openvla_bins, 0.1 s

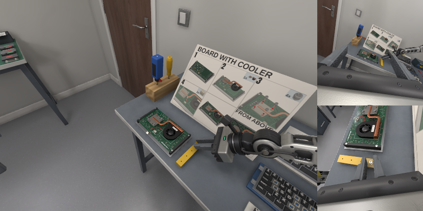R 151 144 521, -68 20 71, 47 -62 63, 17. L -305 83 253, 67 -47 57, 74 33 -59, 110. Base. Head -10 45. Camera 506, 0 -71 -71

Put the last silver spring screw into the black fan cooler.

128 128 128 128 128 128 39 128 128 128 128 128 128 255 128 128 128 128 128
